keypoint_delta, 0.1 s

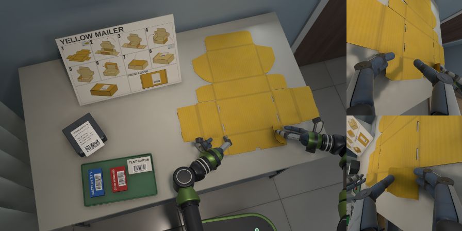R 440 1304 398, -66 60 45, 74 62 26, 42, tips 0 -30 146, 12 28 147, -12 32 147. L 182 1276 351, 34 65 68, 81 -57 14, 47, tips 0 29 145, 12 -28 147, -12 -43 147. Base. Camera 2144, 1 94 33, 100 -1 0

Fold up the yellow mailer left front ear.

R497505499496495497501502499t500500500i500501500m500500501 L535489506504492496525487504t500500500i500500500m500522498
